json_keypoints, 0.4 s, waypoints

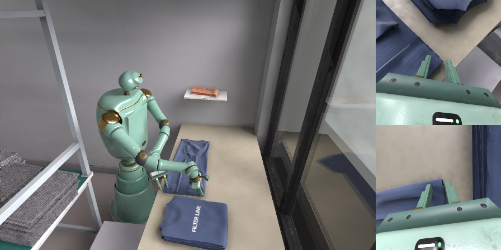R 661 -227 833, 33 15 -93, 15 -98 -10, 32. L 414 -262 832, 50 -41 -76, -71 -70 -8, 36. Base. Camera 877 -1267 1877, -25 85 -47, 96 29 1
{"right": {"points": [621.7, -245.3, 945.1, 657.0, -201.9, 835.8, 664.9, -253.0, 830.4]}, "left": {"points": [354.2, -212.5, 923.6, 394.0, -281.5, 829.6, 433.7, -242.4, 834.3]}, "base": [0.0, 0.0, 0.000]}

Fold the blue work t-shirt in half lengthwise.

{"right": {"points": [621.3, -243.2, 936.0, 656.4, -201.7, 825.9, 664.2, -253.0, 821.4]}, "left": {"points": [353.9, -212.5, 914.5, 393.7, -281.8, 820.7, 433.5, -242.7, 825.5]}, "base": [0.8, -0.4, 0.000]}
